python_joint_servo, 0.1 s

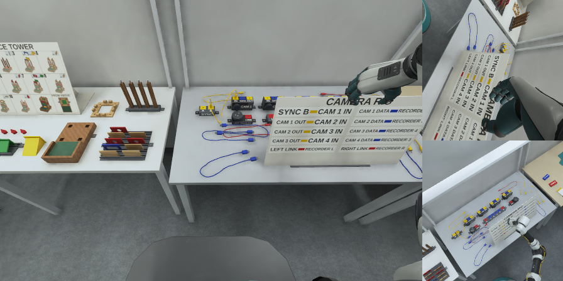R joints 37 52 108 61 -105 -57, 482 -460 1165, 28 -49 -83, 45 83 -33, 44, tips 15 17 124, 21 76 125, 4 76 125, -12 77 121, -27 79 109. Torso joints 412. Base. Head -1 51. Camera 70 -7 1509, 62 0 -78, -1 -100 0
arm.servo_j([0.641, 0.908, 1.883, 1.067, -1.835, -1.001])
arm.gripper.move(0.044)
arm.move_thumb(0.015, 0.017, 0.124)
arm.move_index(0.021, 0.076, 0.125)
arm.move_middle(0.004, 0.076, 0.125)
arm.move_ring(-0.012, 0.077, 0.121)
arm.move_little(-0.027, 0.079, 0.109)
torso.move(0.412)
base.move(0.000, 0.000, 0.000)
head.move(-0.010, 0.893)

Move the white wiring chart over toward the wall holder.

arm.servo_j([0.665, 0.889, 1.868, 1.042, -1.851, -0.995])
arm.move_index(0.021, 0.077, 0.126)
arm.move_middle(0.004, 0.077, 0.126)
